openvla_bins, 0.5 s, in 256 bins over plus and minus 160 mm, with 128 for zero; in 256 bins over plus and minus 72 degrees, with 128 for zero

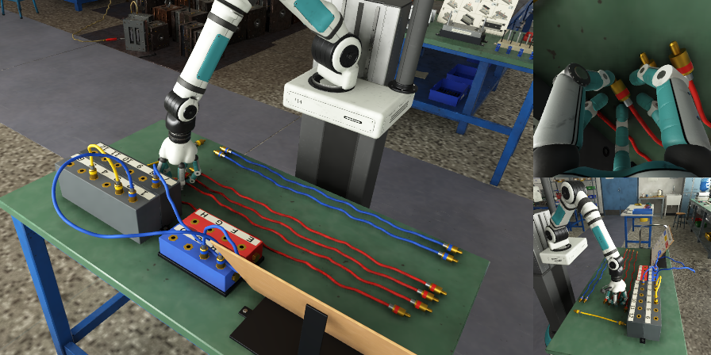R -262 7 1329, -17 77 61, 81 47 -36, 41, tips 0 -29 147, 28 -9 146, 17 23 147, -17 23 147, -27 -9 147. Base. Camera 798, 6 -82 -57

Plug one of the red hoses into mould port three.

128 128 128 129 127 129 45 128 128 128 122 130 128 123 122 128 132 123 128 135 131 128 128 128 128
